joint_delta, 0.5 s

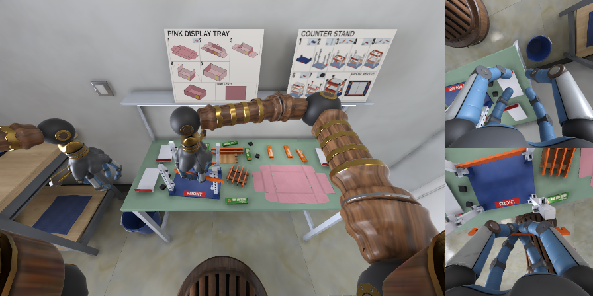R joints 14 92 -88 120 90 -92 -104, 467 104 244, 5 -1 -100, -87 -50 -4, 7, tips 0 -13 178, 13 -1 177, -1 13 177, -14 1 177. L joints 90 109 -107 124 97 -66 -35, 476 521 189, 0 0 -100, -42 91 0, 47, tips 0 33 179, 33 0 179, 0 -33 179, -33 0 179. Torso joints 324. Base. Head 0 46. Camera 116 5 770, 69 0 -72, 0 -100 0

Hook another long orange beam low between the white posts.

R442428415428424555459493t498510494i487509492m509485491r516490490 L501500502501501499500501t500501501i500500500m500500500r500500500 T497 B500500500
